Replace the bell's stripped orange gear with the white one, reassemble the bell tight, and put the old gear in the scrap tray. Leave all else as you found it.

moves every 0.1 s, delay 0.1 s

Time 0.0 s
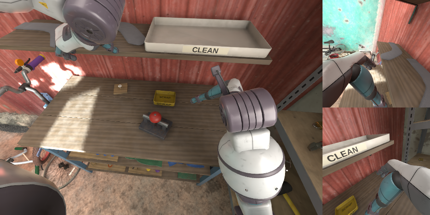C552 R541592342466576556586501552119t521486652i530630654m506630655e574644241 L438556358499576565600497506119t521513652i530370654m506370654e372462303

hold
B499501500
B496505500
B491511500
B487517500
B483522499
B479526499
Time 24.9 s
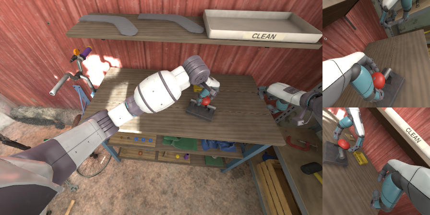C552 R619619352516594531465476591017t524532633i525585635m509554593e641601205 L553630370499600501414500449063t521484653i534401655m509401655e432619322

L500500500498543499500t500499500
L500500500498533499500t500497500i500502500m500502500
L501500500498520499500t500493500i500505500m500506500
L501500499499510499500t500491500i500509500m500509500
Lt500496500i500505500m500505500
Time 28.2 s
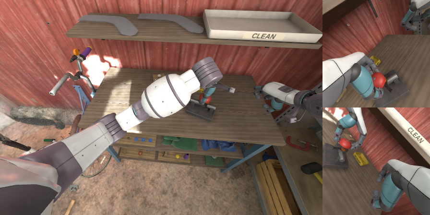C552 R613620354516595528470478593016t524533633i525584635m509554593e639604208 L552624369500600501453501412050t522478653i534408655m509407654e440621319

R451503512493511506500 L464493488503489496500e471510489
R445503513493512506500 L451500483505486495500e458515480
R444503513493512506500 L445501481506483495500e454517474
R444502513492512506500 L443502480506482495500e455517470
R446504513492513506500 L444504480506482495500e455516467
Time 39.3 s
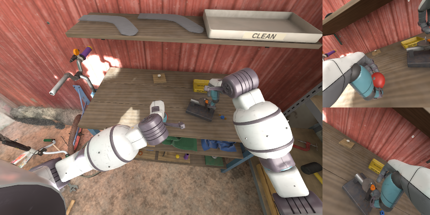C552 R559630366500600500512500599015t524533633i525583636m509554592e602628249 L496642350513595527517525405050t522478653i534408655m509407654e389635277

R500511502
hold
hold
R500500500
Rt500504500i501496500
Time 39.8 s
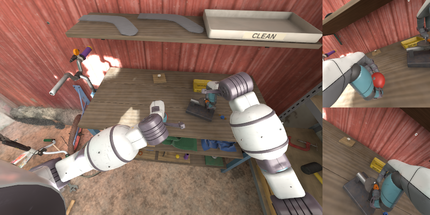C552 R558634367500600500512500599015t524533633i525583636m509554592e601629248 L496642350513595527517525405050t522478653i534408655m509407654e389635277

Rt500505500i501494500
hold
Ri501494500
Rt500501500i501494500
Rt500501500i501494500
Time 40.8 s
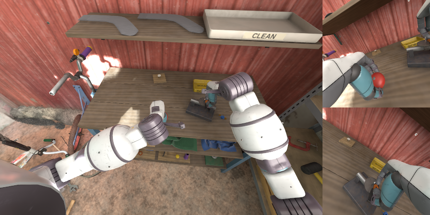C552 R558634367500600500512500599005t524538633i527573636m509554592e601629248 L496642350513595527517525405050t522478653i534408655m509407654e389635277

Rm500500496
Rt500504499m500500496
Rm500500496 Lt501475495
Rm500500496
R499499500
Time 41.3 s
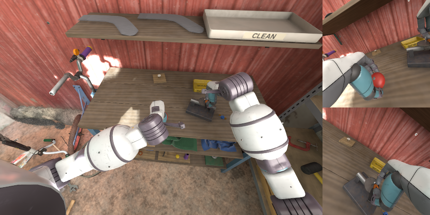C552 R558634367500600500512500599005t524538633i527572636m509554585e601629248 L496642350513595527517525405050t522478653i534408655m509407654e389635277

R500495500m500501497
R500490500
R500484500
R500482500
R501482504502499499500
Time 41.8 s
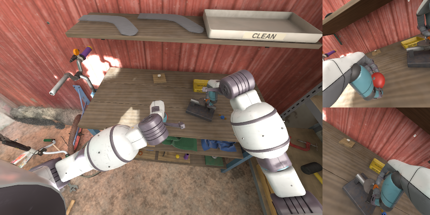C552 R558631367500600500512500599005t524538634i527572636m509555581e601628249 L496642350513595527517525405050t522478653i534408655m509407654e389635277

R501486510503498499500
R503492520507496499500e505494504
R504499529510493498500
R506504536513490497500
R506506540515488496500
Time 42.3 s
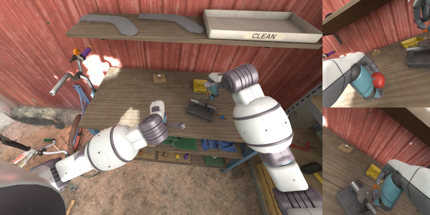C552 R559625374502600509507491599005t524538634i527572636m509555581e603625253 L496642350513595527517525405050t522478653i534408655m509407654e389636277

R506508540514486495500
R505512537511484494500
R504515532506483493500
R503518526502482493500
R502519521499481492500
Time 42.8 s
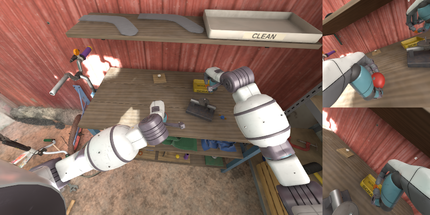C552 R562630394506596527481475595005t524538634i527572636m509555581e606622255 L496642350513595527517525405050t522478653i534408655m509407654e389636277

R502519519498481491500
R502517520498482491500
R502516521498482492500
R503514522498482492500
R503512522498482491500
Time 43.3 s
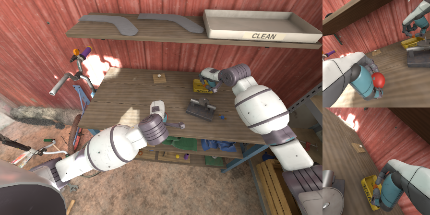C552 R563639404512596527449483584005t524538634i527572636m509555581e610612265 L496642350513595527517525405050t522478653i534408655m509407654e389636277

R503509524498483491500 Lt503474495
R502508524497483492500
R502505522498485493500
R502504518498488494500
R501502512499491496500
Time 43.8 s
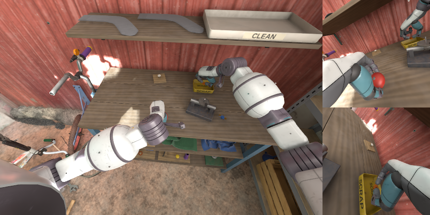C552 R565644415518595527425495566005t524538634i527572636m509555581e607602278 L496642350513595527517525405050t522478653i534408655m509407654e389636277

R501501508499494497500
hold
hold
hold
R500505500
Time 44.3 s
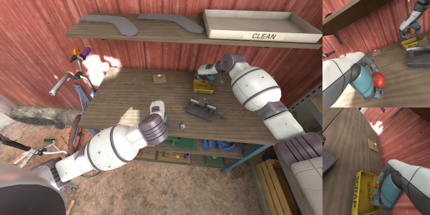C552 R566644419520594527419500559005t524538634i527572636m509555581e604599283 L496642350513595527517525405050t522478653i534408655m509407654e389636277

R500511500
R500517500
R500519500
R500517500
R500514500i500497499
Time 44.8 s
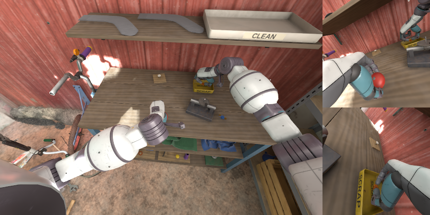C552 R566650419520594527419500559005t524538634i527572636m509555581e603601283 L496642350513595527517525405050t522478653i534408655m509407654e389635277

R500508500t500501500i500499500
R500503500t500499500i500501500
hold
Rt500498500i500501500
Rt500497500i499506500m500499504
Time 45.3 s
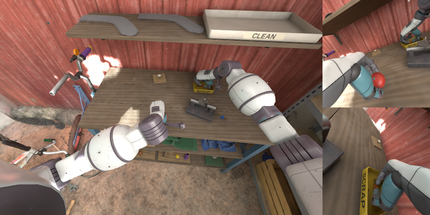C552 R566654419520594527419500559006t524537634i527573636m509555581e602602283 L496642350513595527517525405050t522478653i534408655m509407654e389636277

Ri499506500m500500507
Rt500500499i499505499m500500508
R500499500m500500507
R500495500t500502500
R499490500t500499500i500502500m500500503
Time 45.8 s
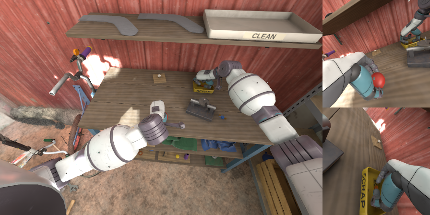C552 R566654419520594527419500559010t524536633i526579635m509554590e602602283 L496642350513595527517525405050t522478653i534408655m509407654e389635277

R497481500500501501500t500497500i499504500e506493502
R492475501500503502500
R479478504501507505500i500502500
R463488507501512509500
R454497508501515511500
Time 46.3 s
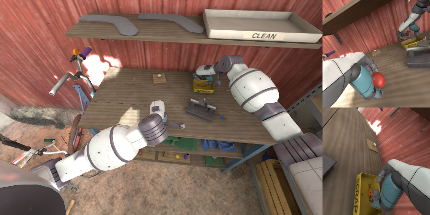C552 R562644420518594527422497563015t524534633i526583635m509554593e603600284 L496642350513595527517525405050t522478653i534408655m509407654e389635277

R451497509501516512500
R450498509501515511500
R448499510500515510500
R447499513498514509500
R446500515496514507500
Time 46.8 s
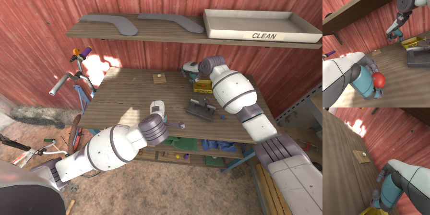C552 R538643425507597524443484581015t524533633i526583635m509554593e589607287 L496642350513595527517525405050t522478653i534408655m509407654e389636277

R445500517494512505500
R445501519492511504500
R446502520491509503500e451478532
R448501520490508502500e458465535
R456501517491506501500e468458533
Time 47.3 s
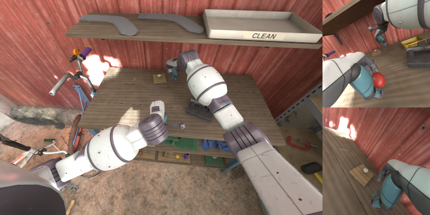C552 R511644433500599512462489592015t524533633i526583635m509554593e566604299 L496642350513595527517525405050t522478653i534408655m509407654e389636277

R465500514493505500500e474459528
R477501510495504500500e481470519
R485500506497503501500e486481512
R494500503
R498498502
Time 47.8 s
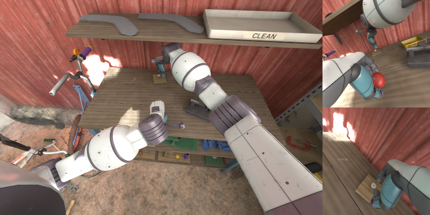C552 R495645439500600500471500596015t524533633i526583635m509554593e553587311 L496642350513595527517525405050t522478653i534408655m509407654e389636277

hold
hold
hold
R499503502
R499507504e496494504
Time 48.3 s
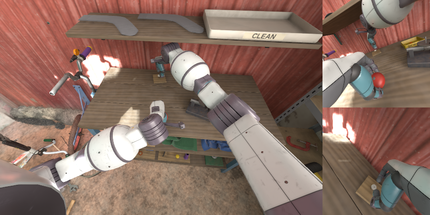C552 R494644439500600500471500596015t524533633i526583635m509554593e552587312 L496642350513595527517525405050t522478653i534408655m509407654e389636277

R498510505e494491505
R499511505e494492504
R498511503e495495503
R499509501e499497502
R500505500e501499501
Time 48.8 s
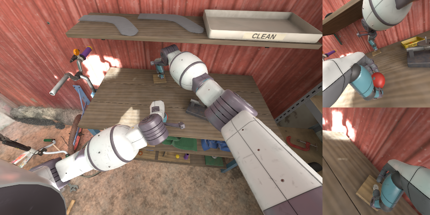C552 R493649441500600500471500596015t524533633i526583635m509554593e549584313 L496642350513595527517525405050t522478653i534408655m509407654e389635277

hold
hold
Rt500501500i500498500
Rt500505500i500495500
hold
Ri500495500
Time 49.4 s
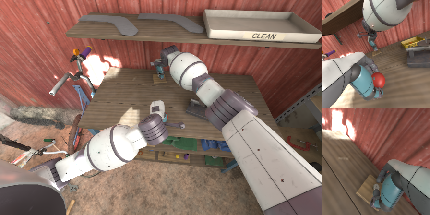C552 R493650441500600500471500596012t524535633i526581635m509554593e550583314 L496642350513595527517525405050t522478653i534408655m509407654e389635277

Ri500495500
Rt500501500i500495500
Rt500502500i501495500
Rt500503500i501495500
Rt500499500i500499499
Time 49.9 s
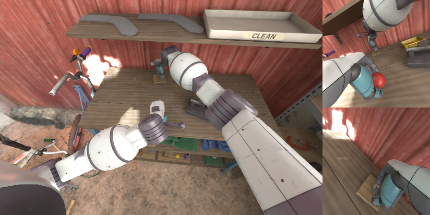C552 R493650441500600500471500596005t524539633i527574636m509554593e550583314 L496642350513595527517525405050t522478653i534408655m509407654e389635277

Rt500502499i500497498m500500498
Rt501503498m500499496
Rt501505498i501496498
Rm500500496
Rm500500496
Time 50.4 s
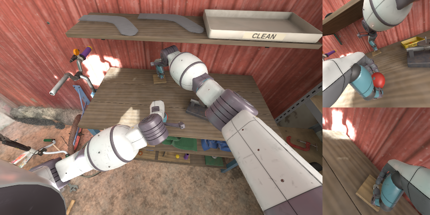C552 R493650441500600500471500596004t524538633i527573635m509554589e550583314 L496642350513595527517525405050t522478653i534408655m509407654e389636277

Rm500500496
Rm500500496
R500497500
R500493500m500501497
R503488498501500500500e515494502
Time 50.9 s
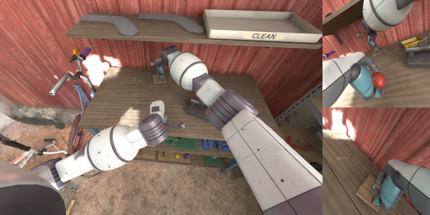C552 R493650441500600500471500596005t524538633i527573635m509554584e550583314 L496642350513595527517525405050t522478653i534408655m509407654e389636277

R506487493502501500500
R515488484505504501500
R523490473509506503500
R532492464512508503500
R536492457513509504500
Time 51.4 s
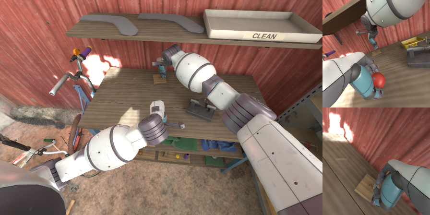C552 R498644436499600507475493597005t524538633i527573635m509555582e566587309 L496642350513595527517524405050t522478653i534408655m509407654e389635277

R538491454513510504500
R539490453512510503500
R539487454509510502500
R539484455506509502500
R538482457504509502500e539510462
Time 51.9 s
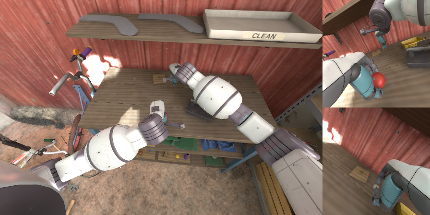C552 R516639414497596529492471595005t524538633i527573635m509555582e595604286 L496642350513595527517524405050t522478653i534408655m509407654e389635277

R538481457502508501500e537503465
R538480458500508501500e535499468
R538479458498508501500e533496469
R538482458496507500500e532493472
R538484458492506500500e532487475
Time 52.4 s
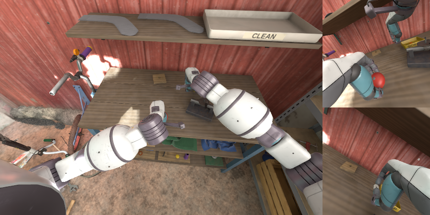C552 R535629393498594533507467594005t524538633i527573635m509555582e613606268 L496642350513595527517524405050t522478653i534408655m509407654e389635277

R538489460487504500500e530482480
R537493463483503500500e527478486 Lt501475495i498513497
R533498468481501499500
R527501473482500500500
R519505481486500500500
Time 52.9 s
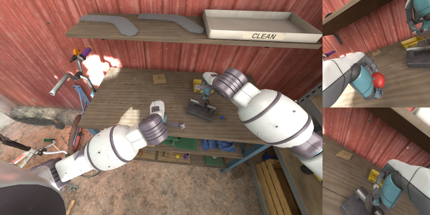C552 R552624373500599514513487598005t524538633i527573635m509555582e627598258 L496642350513595527517525405050t522478653i534408654m509407654e389635277

R511509489491500500500
R505509496
Ri500497499m500501499
hold
R500500500
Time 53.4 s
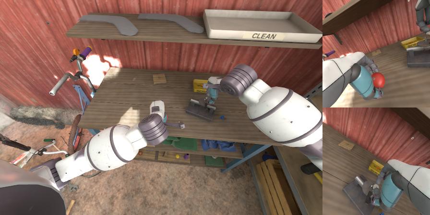C552 R558628367500600500513500599005t524538633i527573636m509555581e630596256 L496642350513595527517525405050t521478653i534408654m509407654e389635277

hold
hold
R501501500m500499501
R501502500t501504498
R501504500m500499502
R501505500t501503499m500500502
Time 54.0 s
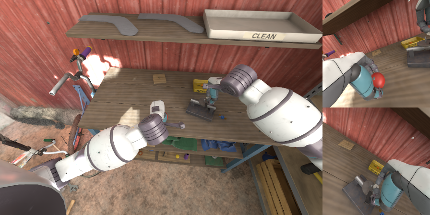C552 R558628367500600500513500599005t524539633i527573636m509555581e630596255 L496642350513595527517525405050t521478653i534408654m509407654e389636277

R501506500i500497499m500500503
R501506500t500503499
R500506500
R500505500m500500501
R500505500
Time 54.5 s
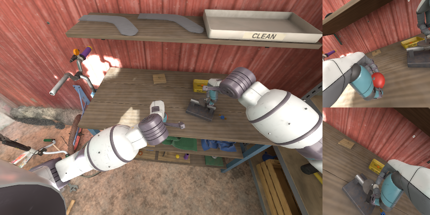C552 R558631367500600500513500599005t524539633i527573636m509555585e630597255 L496642350513595527517525405050t521478653i534408654m509407654e389636277

R500504500m500500501
R500504500
R500504500
R500505500
R500504500
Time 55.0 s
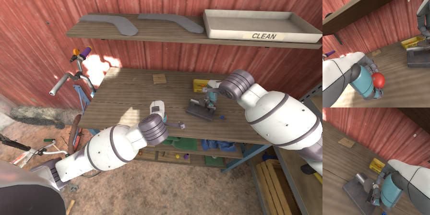C552 R558633367500600500513500599005t524539633i527573636m509555586e630598254 L496642350513595527517525405050t521478653i534408654m509407654e389635277

R500504500
R500503500
Lt503474495
R500501500
hold
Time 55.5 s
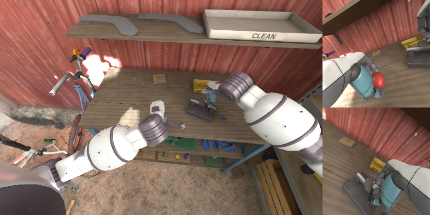C552 R558635367500600500513500599005t524539633i527573636m509555586e629599254 L496642350513595527517525405050t522478653i534408654m509407654e389636277

hold
hold
Rt500501499i500499499
Rt500501500i500499500
Rt500499500i500501500
hold
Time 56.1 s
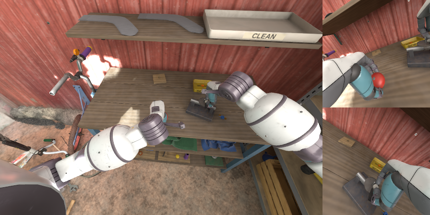C552 R558635367500600500513500599005t524539633i527573636m509555586e629599254 L496642350513595527517525405050t522478653i534408654m509407654e389636277

Rt500498500i500502500
Rt500496500i499506500m500500503
Rt500497500i499506499m500500505
Rt500499500m500500505
Rt500502500i500501499m499500504
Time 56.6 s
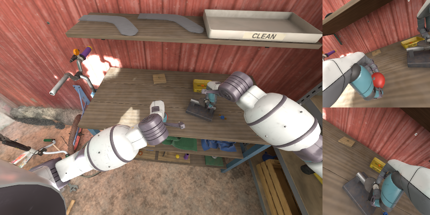C552 R558635367500600500513500599011t524535633i526578636m509554588e629599253 L496642350513595527517525405050t522478653i534408654m509407654e389636277

hold
R500498500t500497500i499504500
R500494500m500500501
R502487498500501500500t500497500e504493502
R506481496500502500500i500501500e507490501
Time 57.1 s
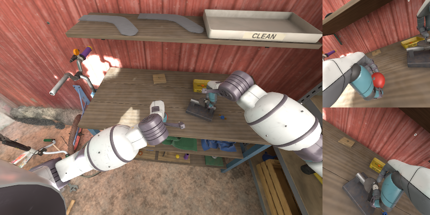C552 R558633367500600500513500599015t524534633i526583635m508554593e629599254 L496642350513595527517525405050t522478653i534408654m509407654e389635277

R516481490500506500500e511490493
R530490481500511500500e515493480
R541501474500514500500e519495468
R545509471500515500500e520495462
R542516474500515500500
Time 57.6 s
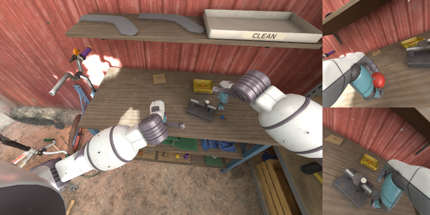C552 R571628358500600500528500596015t524533633i526584635m508554593e636595247 L496642350513595527517524405050t522478653i534408654m509407654e389635277

R535527479500512500500
R524538485499508500500
R513539492499505499500
R505531497
R500522499
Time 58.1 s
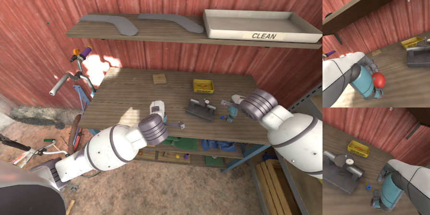C552 R584643350500600500543500590015t524533633i526584635m508554593e640597232 L496642350513595527517525405050t522478653i534408654m509407654e389635277

R500512500500500500500e500501498
R500505500
hold
hold
R499501501500502500500
R499501502500504500500
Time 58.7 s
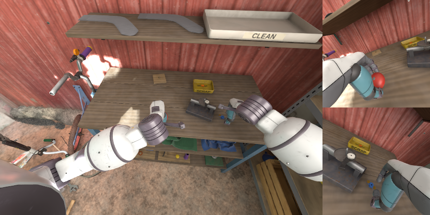C552 R584648350500600500543500590015t524533633i526584635m508554593e639598231 L496642350513595527517525405050t522478653i534408654m509407654e389636277

R498503505500508500500
R498504506500512500500
R496506508500514500500
R497506508500515500500
R497507506500512499500
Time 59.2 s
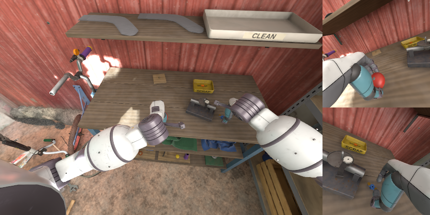C552 R583649352499600500557500582015t524533633i526584635m508554593e635603235 L496642350513595527517525405050t522478653i534408654m509407654e389636277

R498509504500508499500
R499510502500504499500
R499510501
hold
R501502500500500500500
